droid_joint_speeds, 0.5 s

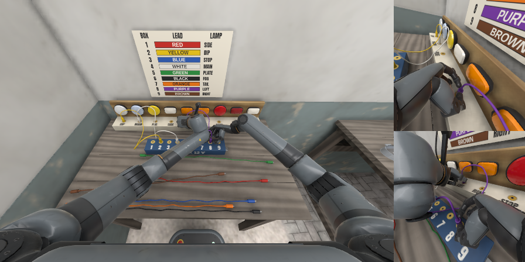R joints 31 40 -35 88 90 -59 13, 560 -74 57, -47 58 -67, 85 50 -17, 3, tips 15 33 107, 25 59 110, 6 45 63, -14 43 56. L joints 40 4 -45 59 -19 -78 156, 720 61 64, 71 -19 -68, -12 -98 15, 4, tips 18 -32 108, 25 -60 109, 6 -45 63, -14 -43 56. Torso joints 738. Base. Head 0 49. Camera 129 0 630, 66 0 -75, 0 -100 0

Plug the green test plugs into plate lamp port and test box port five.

[0.05, 0.17, 0.09, 0.15, 0.00, -0.11, 0.15, 0.89, 0.004, -0.010, 0.000, 0.001, 0.010, -0.002, 0.000, -0.001, 0.016, 0.000, -0.004, 0.014, -0.24, 0.32, -0.07, 0.74, -0.13, -0.22, -0.49, 0.89, 0.001, 0.008, 0.001, 0.000, -0.008, 0.001, 0.000, 0.002, 0.017, 0.000, 0.006, 0.016, 0.000, 0.000, 0.000, 0.000, 0.00, 0.00]
